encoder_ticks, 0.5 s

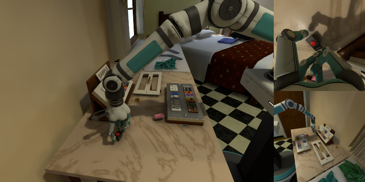R joints -11 60 68 0 52 113, 717 132 812, 0 0 -100, -20 -98 0, 46, tips 0 -59 147, -20 7 90, 10 13 147, -10 14 148, 14 4 117. Torso joints 669. Base. Camera 541 583 1294, 17 -84 -51, -99 -17 -5
1919,2725,2823,2048,2643,3330,46,0,-59,147,-20,7,90,10,13,147,-10,14,148,14,4,117,669,0,0,2048

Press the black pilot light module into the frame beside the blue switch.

1917,2722,2830,2047,2640,3338,47,0,-59,147,-20,7,93,10,14,148,-10,14,148,17,6,113,669,0,0,2048
